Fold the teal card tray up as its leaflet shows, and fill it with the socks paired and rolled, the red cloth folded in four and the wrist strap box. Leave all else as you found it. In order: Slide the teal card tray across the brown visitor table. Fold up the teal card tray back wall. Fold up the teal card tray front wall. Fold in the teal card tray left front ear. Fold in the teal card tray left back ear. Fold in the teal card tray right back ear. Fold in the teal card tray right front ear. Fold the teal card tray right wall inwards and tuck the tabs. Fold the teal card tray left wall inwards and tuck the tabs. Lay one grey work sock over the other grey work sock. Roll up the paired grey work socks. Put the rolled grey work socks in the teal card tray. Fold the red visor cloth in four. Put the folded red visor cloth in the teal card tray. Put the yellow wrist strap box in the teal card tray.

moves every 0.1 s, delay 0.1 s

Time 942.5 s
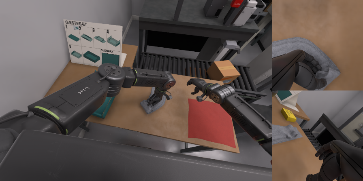C559 R583643342495598520478480595047t513510604i518569605m503569606r489569602l477571592e613593242 L521657322430560461448420471024t513479605i517443606m504442605r490442602l477440592e476579310 E508559

L500499500501500498500
L503499501502500496500
L505498503504500494500
L508497504505500492500e492502503
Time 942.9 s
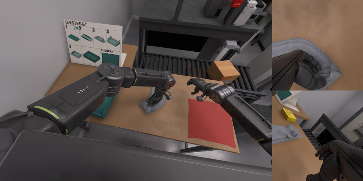C559 R583643342495598520478480595047t513510604i518569605m503569606r489569602l477571592e613593242 L521657323431561462447421471024t513479605i517443606m503442605r490442602l477440592e476579311 E508559

L509495505506500489500e486504504
L509494505507500487500
L508491504508500485500
L505489503509500484500
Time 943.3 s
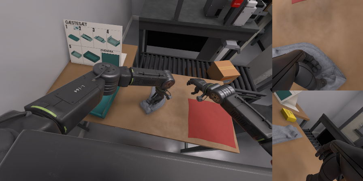C559 R582643342495598520478480595047t513510604i518569605m503569606r489569602l477571592e613593242 L525657324438571466438429466024t513479605i517443606m503442605r490442602l477440592e472579312 E508559

L503487502509499483500
L501486501510499483500
L499487500510498483500
L498487498510497483500
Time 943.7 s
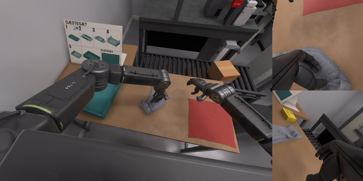C559 R583643342495598520477480595047t513510604i518569605m503569606r489569602l477571592e613593242 L527654326451583474427445459024t513479605i517443606m503442605r490442602l477440592e463578315 E508559

L496489497510495483500
L495490496510494484500
L493491496510493484500
L493492496510493484500
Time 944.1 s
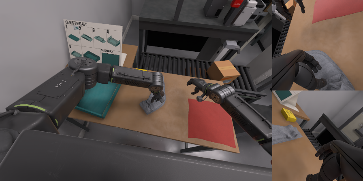C559 R583643342495598520477480595047t513510604i518569605m503569606r489569602l477571592e613593242 L527651325468593482421463450024t513479605i517443606m503442605r490442602l477440592e452578317 E508559

L492492495510493484500
L492493495510493485500
L492493495510492485500
L492494495510492485500
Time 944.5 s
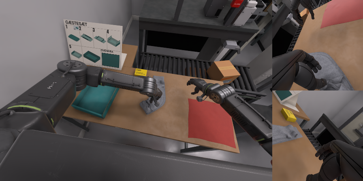C559 R583643342495598520477480595047t513510604i518569605m503569606r489569602l477571592e614592242 L525649325484598490421482441024t513479605i517443606m503442605r490442602l477440592e442579316 E508559

L493495495509493487500e477511491
L495495496507495490500
L497496497505497493500
L498498498
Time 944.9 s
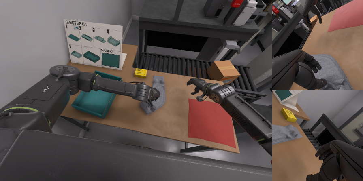C559 R583643342495598520477480595047t513510604i518569605m503569606r489569602l477571592e614592242 L524647324498600499424497435024t513479605i517443606m503442605r490442602l477440592e434583313 E508559

hold
hold
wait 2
L496502498501501499500t500505500i500495500m500496500r500495500l500496500
L493505496501503498500t500509500i500491500m500492500r500491500l500491500
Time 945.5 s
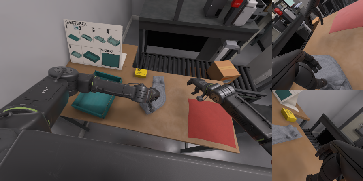C559 R583643342495598520478480595047t513510604i518569605m503569606r489569602l477571592e614592242 L524647324500600500425500434024t513479605i517443606m503442605r490442602l477440592e433584312 E508559

L489509493502505497500m500492500l500492500
L485512492503507496500
L483515490504508495500
L482516489504509494500
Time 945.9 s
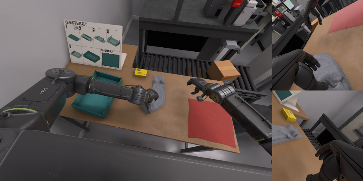C559 R583643342495598520478480595047t513510604i518569605m503569606r489569602l477571592e614592242 L522649323503600502422503438040t513487605i517434606m503434605r490434602l477432592e429585311 E508559

L482516489504509494500
L483516489504509494500
L486516492503507496500
L489516493502505497500
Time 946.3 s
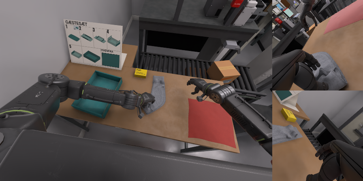C559 R583643342495598520477480595047t513510604i518569605m503569606r489569602l477571592e614592242 L517654320509599506417511445041t513488605i517434606m503434605r490433602l477432592e422587307 E508559

L494515496
L496514498
L498513499
L499512499
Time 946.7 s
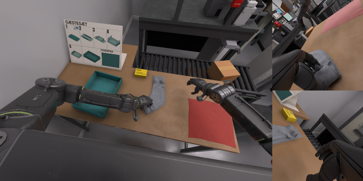C559 R583643342495598520478480595047t513510604i518569605m503569606r489569602l477571592e614592242 L515658318512599507415514449041t513488605i517434606m503434605r490433602l477432592e420590304 E508559

L499510499
L499507499
hold
L500502499
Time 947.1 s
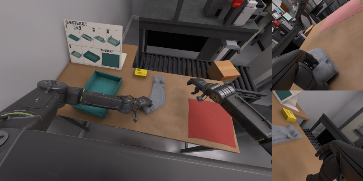C559 R583643342495598520478480595047t513510604i518569605m503569606r489569602l477571592e614592242 L515662318512599507415514449041t513488605i517433606m503434605r490433602l477432592e420591303 E508559

L500501499
Li500501500
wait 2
L500500500501500499500t500492500i500506500m500506500r500506500l500505500
L501500501501500498500t500488500i500511500m500511500r500511500l500511500
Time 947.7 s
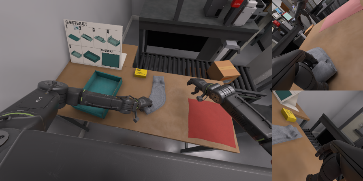C559 R583643343495598520478480595047t513510604i518569605m503569606r489569602l477571592e614592242 L515662318512599507415514449041t513488605i517434606m503434605r490433602l477432592e421592303 E508559

L502500501502500498500t500487500i500513500m500512500r500512500l500511500
L502500501502500497500t500487500i500514500m500512500r500513500l500511500
L502501501502500497500t500492498i500505499m500502500r500507500l500506500
L502501501502500496500t502476490i500514495m500507497r500507500l500507500
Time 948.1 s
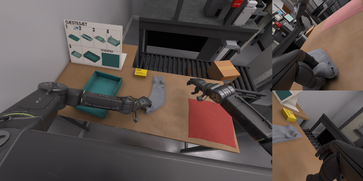C559 R583643343495598520478480595047t513510604i518569605m503569606r489569602l477571592e614592242 L516662319514599509415517450014t513474605i518447606m503447605r490447603l477445592e420593302 E508559

L502501501503500496500t505463479i499522490m500511495r500507499l500507500
L502501502503500495500t505464478i499523490m501512495
L502501502504500493500m501511496
L502501501504500492500
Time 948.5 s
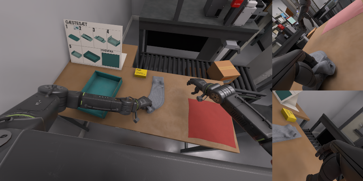C559 R583643343495598520478480595047t513510604i518569605m503569606r489569602l477571592e614592242 L517662320519598511416522450003t513466603i517450605m504450604r490453602l477452592e420595300 E508559

L502501501506500490500t504470481i500521491m500510496e494514482
L501501501507500489500t504473484i500519492m500509497l500501500
L501501501507500488500t503476487i501518493m500508497r500502500
L500501500507500489500t503479490i502516494
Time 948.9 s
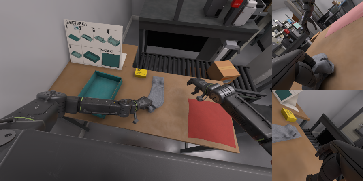C559 R583643343495598520478480595047t513510604i518569605m503569606r489569602l477571592e614593242 L518662320527595516418531452003t513465602i515449605m504450605r490454602l477453592e418598295 E508559

L500501500505500492500t502481492i499514495m500507498
L499501500t501484493i497512496m500506498l500501500
Lt501486494i498511496
Lt501488496i499511497m500505498r500502500
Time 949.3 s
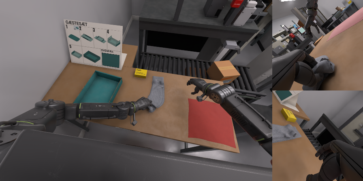C559 R583643343495598520477480595047t513510604i518569605m503569606r489569602l477571592e614593242 L519663321536591521422541454004t514466603i518449606m503449605r489455602l477454592e417603289 E508559

Lt500490496i499510497
Lt500491497i500509497m500504498
Lt500492498i500508498m500504499
Lt500494498i500507498
Lm501503499
L500500499t500495498i500506498l500501500
L500499500498500503500t499496499i500505498
L501498500496500506500t499497499m500502499
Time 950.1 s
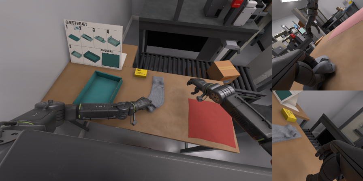C559 R583643343495598520478480595047t513510604i518569605m503569606r489569602l477571592e614593242 L518663321536591522422542454005t514468604i518450606m504450605r489456603l477455592e416604288 E508559

L501496501494500510500t499496499
L501495501492500513500t500494498i499505498m500503499
L501494501491500516500t500493498i499506498
L501493501490500517500t500492497
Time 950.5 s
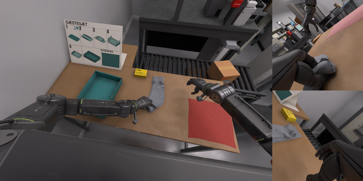C559 R583643343495598520478480595047t513510604i518569605m503569606r489569602l477571592e614593242 L519662321529594517419534452006t514469604i518450605m503450605r489456603l477456592e418599295 E508559

L501493501490500518500
L501493500489499517500
L501494500489499517500t500491497i500507498
L501494500489499517500t500490497m500503499
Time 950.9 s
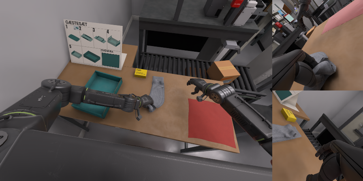C559 R583643342495598520478480595047t513510604i518569605m503569606r489569602l477571592e614593242 L519660321512599507415514449005t514469604i517451605m504451605r489456603l477456592e424590305 E508559

L501494500490499517500e530472525
L501494500490498517500
L501494500490498517500t500491497i499505498
L501494500489498517500t500493498i499504499m500502499
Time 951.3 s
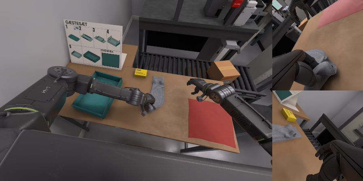C559 R583643342495598520478480595047t513510604i518569605m503569606r489569602l477571592e614593242 L519659321495600497415494447005t513469604i518451605m503451605r489456603l477456592e432583313 E508559

L502495501489498517500t500494498i500504499
L502496501489498516500t500495499m500501500
L503497501490497516500t500496499i500503499
L503498501490497516500
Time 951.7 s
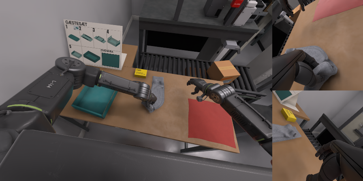C559 R583643342495598520478480595047t513510604i518569605m503569606r489569602l477571592e614593242 L519658321478596485420473447006t513470605i518451605m503451605r489456603l477456592e441577317 E508559

L503499501489497516500t499496499r500501499
L503500501489497516500i500502500
L503500501489498515500t499497499
L503501502489497515500
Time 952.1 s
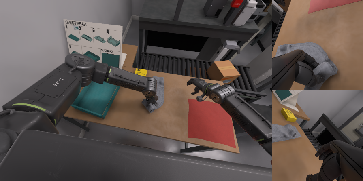C559 R583643342495598520478480595047t513510604i518569605m503569606r489569602l477571592e614593242 L519657321463589474427454449007t513471605i518451605m503451605r489457602l477456592e450575318 E508559

L504503502489497515500r500501500
L504505503489497515500
L506507503489497515500
L506507504490498514500
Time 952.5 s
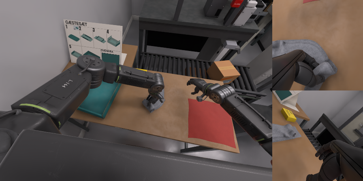C559 R583643342495598520478480595047t513510604i518569605m503569606r489569602l477571592e613593242 L520658322450578462438438453007t513471605i518452606m503451605r489457602l477456592e460576317 E508559

L505507503491498512500
L503505501493499509500e528512485
hold
L500501499
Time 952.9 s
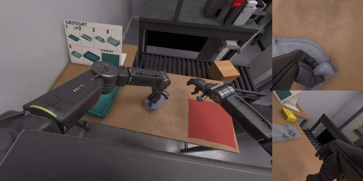C559 R583644342495598520478480595047t513510604i518569605m503569606r489569602l477571592e613593242 L521660323441566453448425459007t513471605i518452606m503451605r489457602l477456592e471579312 E508559

hold
hold
hold
hold
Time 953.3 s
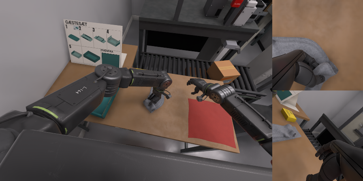C559 R583643342495598520478480595047t513510604i518569605m503569606r489569602l477571592e613592242 L522660323440564452450423460007t513471605i518452606m503452605r489458602l477456592e473581311 E508559

L498499499505500494500t500497500i500501500m500499500r500499500e484501505
L498498499510500488500t500502500i500496500m500496500r500493501l499494500
L498498500514499482500t500508500i500491500m500490500r500487501l499486500
L499498500516499479500t500510499i500489499m500489500r500485500l500483500e454502510
L501499500517499478500t500510499m500489500r501490499
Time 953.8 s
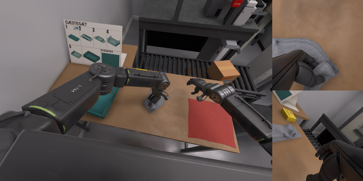C559 R582643342495598520478479595047t513510604i518569605m503569606r489569602l477571592e613593242 L522660323446573458443431455012t513473605i518448606m503448605r489451603l476450592e466580313 E508559

L502499500517500478500t500505499i500494499m500491500r500493499
L502500501517500479500t500502500i500496500m500492501r500496500
L502500501515500480500
L502500500513500482500
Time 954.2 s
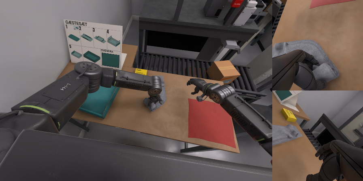C559 R583643342495598520477480595047t513510604i518569605m503569606r489569602l477571592e614592242 L523661324462587470432451445029t513482604i518440605m503440604r490441602l477438592e454581315 E508559

L501499500512500483500i500498501
L501498500511500485500
L501497500511500485500m500501500
L500497500511500486500i500501500m500503500
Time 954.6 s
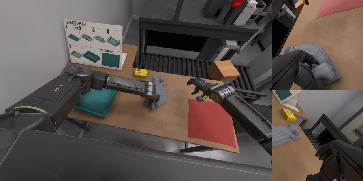C559 R583643342495598520478480595047t513510604i518569605m503569606r489569602l477571592e614592242 L524661325479596484425473440032t513482605i518438605m503436605r489439602l477438592e445583314 E508559

L500497500512500485500
L500497500512500485500
L500496500512500485500m500501500
L500496501513500484500i500501500m500501500
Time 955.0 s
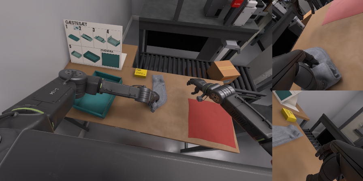C559 R583643342495598520478480595047t513510604i518569605m503569606r489569602l477571592e614592242 L526660326496600497422494437031t513482605i518439606m503438605r489439602l477438592e438587311 E508559

L501497501513500484500
L501497501513500484500
L501497501512500485500
L500498500509500489500
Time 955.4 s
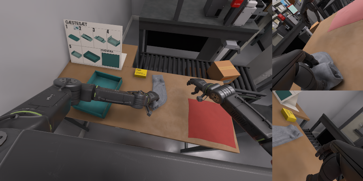C559 R583643342495598520478480595047t513510604i518569605m503569606r489569602l477571592e614592242 L526659327510599508423513438030t513482605i518439606m503439605r489439602l477438592e432593306 E508559

hold
hold
hold
hold
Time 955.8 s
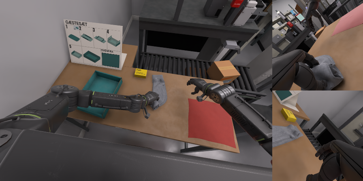C559 R583643342495598520478480595047t513510604i518569605m503569606r489569602l477571592e614592242 L527659327521596517425527440030t513482605i518440606m503439605r489439602l477438592e429597302 E508559

hold
hold
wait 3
L500498499504500495500t500505500i500495500m500495500r500495500l500494500
L499497499507500490500
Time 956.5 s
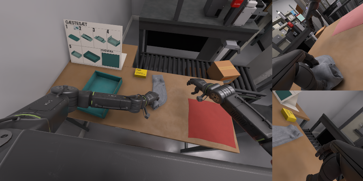C559 R583643342495598520478480595047t513510604i518569605m503569606r489569602l477571592e614592242 L527659327521596517425527440030t513482605i518440606m503439605r489439602l477438592e429598301 E508559

L498496499510500487500e488518476
L497495499512500486500e487520472
L497495498512500485500e488522469
L497495497512500486500e490523466
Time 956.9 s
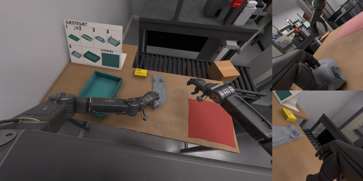C559 R583643342495598520477480595047t513510604i518569605m503569606r489569602l477571592e614593242 L528657328533591526429542443040t513487605i518435606m503435605r489434602l477432592e426602296 E508559

hold
L498498498505500494500
hold
hold
